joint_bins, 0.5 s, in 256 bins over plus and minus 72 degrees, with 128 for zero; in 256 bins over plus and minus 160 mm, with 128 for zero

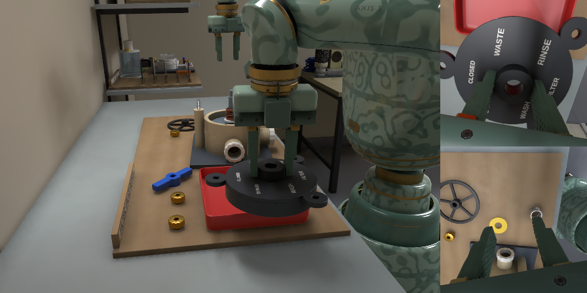R joints 125 56 -104 113 -112 110 97, 461 -261 220, -1 -1 -100, -97 -24 1, 44. L joints 97 68 -84 101 127 -113 -26, 490 386 143, -1 -1 -100, -99 11 1, 41. Torso joints 251. Base. Camera 621 858 372, -11 -92 -37, -99 12 -2

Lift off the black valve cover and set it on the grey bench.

128 128 128 128 128 128 128 102 109 136 132 108 112 149 90 72 128 128 128 128
